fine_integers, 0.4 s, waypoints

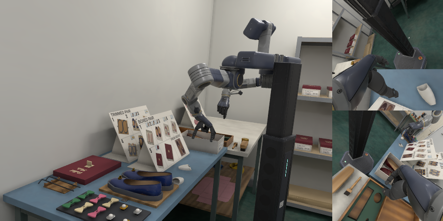R 406 -256 203, 4 -9 -99, -40 91 -10, 4, tips 15 33 125, 16 60 126, 6 43 74, -10 40 66, -22 39 60. L 196 257 165, 13 3 -99, 60 79 11, 88, tips 15 5 124, 24 -96 126, 6 -100 125, -10 -40 66, -22 -39 60. Base. Camera -727 1454 553, 70 -69 -16, -69 -72 6
40566,-25554,20334,-6381,30551,-1571,367,1498,3316,12452,1566,6033,12583,608,4333,7400,-975,4003,6571,-2165,3913,5996,19586,25671,16458,9760,28596,1092,8806,1520,549,12424,2377,-9556,12562,602,-9959,12530,-1005,-3977,6648,-2157,-3933,5965,0,0,0

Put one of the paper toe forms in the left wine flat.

40572,-25567,20415,-6298,30568,-1580,450,1506,3294,12457,1598,6056,12588,572,4334,7342,-979,4010,6479,-2150,3915,6008,21545,33491,12458,10575,28357,-652,6488,1504,-716,12436,2378,-8480,12519,600,-8778,12530,-1025,-3972,6569,-2132,-3935,5921,4,-64,0
